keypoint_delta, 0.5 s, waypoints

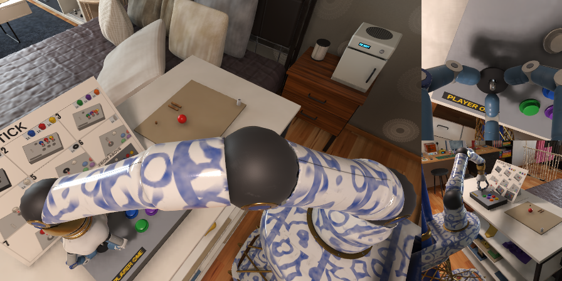R -243 614 157, 0 100 1, 61 -1 79, 31, tips 0 -23 132, 20 12 132, -20 12 132. Base. Camera 1505, 2 79 62, 100 -3 0

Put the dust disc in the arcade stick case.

R500522501509501510491501486t500501499i497498499m501499500 B500500500
